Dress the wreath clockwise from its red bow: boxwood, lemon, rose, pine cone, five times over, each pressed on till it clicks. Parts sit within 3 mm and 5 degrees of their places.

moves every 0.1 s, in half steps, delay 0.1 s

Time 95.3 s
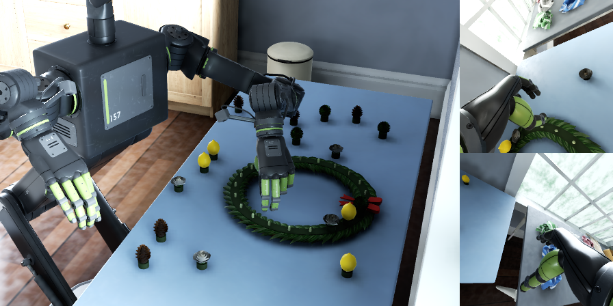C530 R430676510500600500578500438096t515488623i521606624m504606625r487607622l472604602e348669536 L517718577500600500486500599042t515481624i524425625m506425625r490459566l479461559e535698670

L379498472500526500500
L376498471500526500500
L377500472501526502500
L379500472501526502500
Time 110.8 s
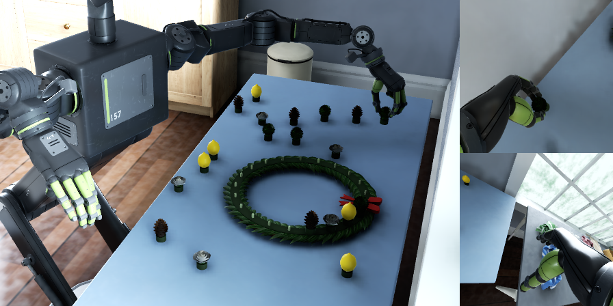C530 R430676511500600500578500438096t515488623i521606624m504606625r487607622l472604602e348669536 L613726711500600500419500559028t515475624i524432625m506431625r490459557l478458551e521677739

L456442433500514500500i498514496m499513495
L442458412502514499500t503473491r500498499
L435478398500514500500t503472491
L433492397501514502500
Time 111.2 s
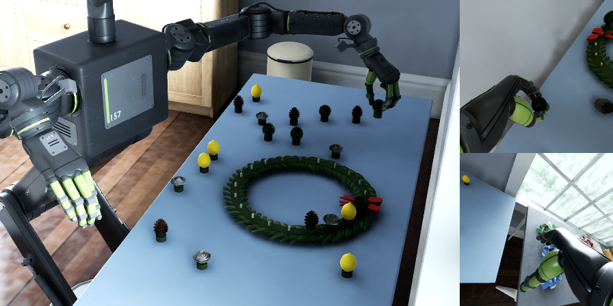C530 R430676511500600500578500438096t515488623i521606624m504606625r487607622l472604602e348669536 L603715695501600500426500568027t515474624i524432625m506431625r490457556l478458551e519673742

L433498397501514502500
L434498396498514501500
L434500394498514501500
L434500394500514500500e525514476
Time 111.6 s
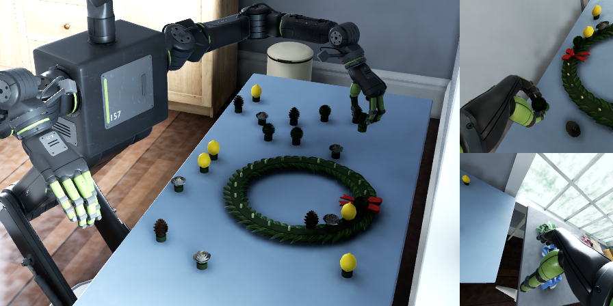C530 R430676511500600500578500438096t515488623i521606624m504606625r487607622l472604602e348669536 L588715672500600500434500575027t515474624i524432625m505431625r490457556l478458551e519673742

L434498396500514500500e527514469
L434496396500514500500
L434498396500514500500
L434498396500514500500
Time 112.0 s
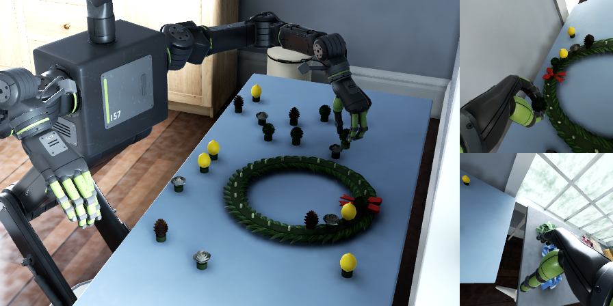C530 R430676511500600500578500438096t515488623i521606624m504606625r487607622l472604602e348668536 L574715648500600500442500582027t515474624i524432625m505431625r490457556l478458551e525677735

L434498396500514500500
L434498396498514501500
L434500396498514501500e536518417
L434500396500514500500
